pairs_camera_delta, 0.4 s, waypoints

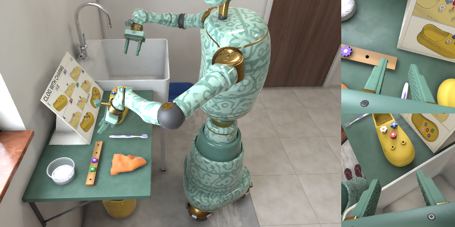R -219 -341 1534, -21 98 -1, -95 -21 23, 60. L -309 63 1224, -59 64 50, -6 -65 76, 36. Base. Camera 939, 0 -77 -64

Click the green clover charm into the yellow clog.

R: position x=+0 y=+0 z=+0 | L: position x=-17 y=+135 z=-98 rotation rx=+0.0 ry=-8.8 rz=-7.1
